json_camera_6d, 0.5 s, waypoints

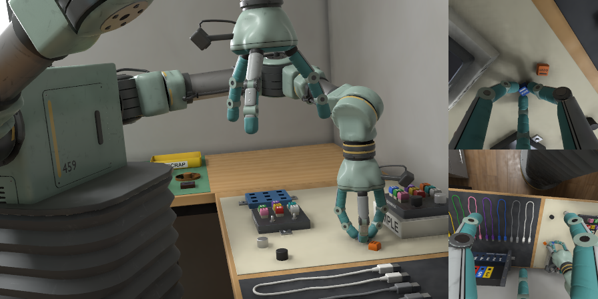R 65 -49 729, 8 98 18, 36 -20 91, 142, tips 0 -82 147, 71 41 147, -71 41 147. L 269 161 986, 9 98 18, -18 19 -97, 17, tips 0 17 146, 15 -8 147, -14 -8 147. Base. Camera 374, -9 -98 -18
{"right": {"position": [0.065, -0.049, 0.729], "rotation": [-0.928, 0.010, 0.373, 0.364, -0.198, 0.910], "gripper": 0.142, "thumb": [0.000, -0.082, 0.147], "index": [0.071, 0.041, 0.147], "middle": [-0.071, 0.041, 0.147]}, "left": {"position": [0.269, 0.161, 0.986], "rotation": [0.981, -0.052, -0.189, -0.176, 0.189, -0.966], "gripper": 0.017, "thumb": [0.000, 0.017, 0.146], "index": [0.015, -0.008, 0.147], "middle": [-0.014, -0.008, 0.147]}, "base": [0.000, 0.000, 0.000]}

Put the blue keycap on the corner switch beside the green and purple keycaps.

{"right": {"position": [0.065, -0.049, 0.730], "rotation": [-0.928, 0.011, 0.373, 0.364, -0.199, 0.910], "gripper": 0.142, "thumb": [0.000, -0.082, 0.147], "index": [0.071, 0.041, 0.147], "middle": [-0.071, 0.041, 0.147]}, "left": {"position": [0.258, 0.147, 0.992], "rotation": [0.996, -0.081, -0.032, -0.017, 0.178, -0.984], "gripper": 0.002, "thumb": [0.000, 0.012, 0.144], "index": [0.006, -0.004, 0.142], "middle": [-0.006, -0.003, 0.143]}, "base": [0.000, 0.000, 0.000]}
